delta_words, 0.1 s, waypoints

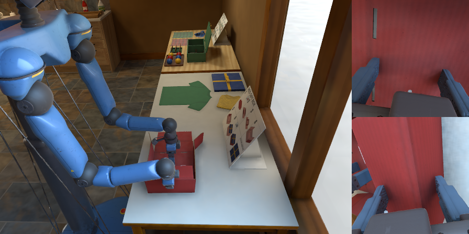R -81 897 808, 2 85 53, -3 53 -85, 76. L -76 960 1008, 1 100 0, -5 0 -100, 93. Base. Camera 974, -3 56 83, 100 6 0

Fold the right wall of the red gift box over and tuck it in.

R right 1 down 5 away 1 tipnear 2 close 4 L left 1 down 9 near 1 tipaway 0 open 1 B500500500
